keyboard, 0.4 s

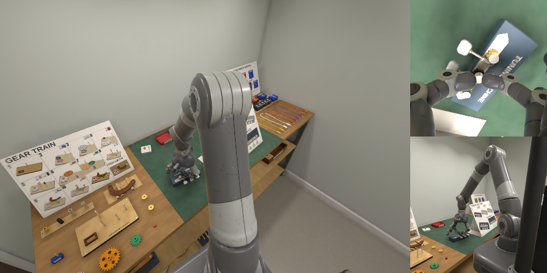R -99 718 536, 0 100 0, -87 0 49, 6, tips 0 -15 157, 30 99 175, 0 14 159, -30 102 173. Base. Camera 766, 0 65 76, 100 0 0

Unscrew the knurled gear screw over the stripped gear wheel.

> q9 z5 thumb 0 -9 3 index 0 6 -3 middle 0 15 6 ring 0 5 -2
